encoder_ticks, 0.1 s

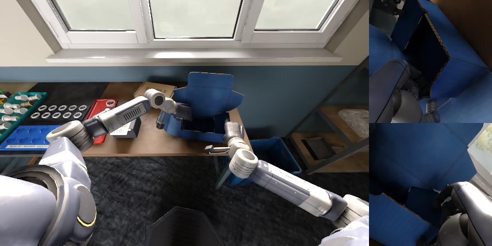R joints 55 53 -111 116 -17 -68 79, 505 -113 61, 51 2 -86, 86 4 51, 36, tips 15 13 120, 15 84 118, 6 44 68, -10 41 60, -21 40 55. L joints 41 67 -85 81 83 -51 -59, 570 95 32, 38 4 -93, -9 100 0, 0, tips 17 -36 107, 19 -50 107, 6 -46 60, -10 -43 56, -22 -42 51. Torso joints 497. Base. Head 10 50. Camera 106 13 574, 63 11 -77, 17 -99 0
2669,2651,790,3372,1852,1270,2950,36,15,13,120,15,84,118,6,44,68,-10,41,60,-21,40,55,2514,2806,1078,2972,2988,1464,1377,0,17,-36,107,19,-50,107,6,-46,60,-10,-43,56,-22,-42,51,497,0,0,2048,2161,2618

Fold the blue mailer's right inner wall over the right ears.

2672,2645,782,3352,1850,1284,2956,33,16,13,120,16,79,118,6,44,69,-10,41,61,-21,40,56,2512,2803,1078,2961,2994,1460,1369,0,20,-46,102,22,-40,99,6,-45,63,-10,-44,56,-22,-42,50,496,0,0,2048,2160,2618
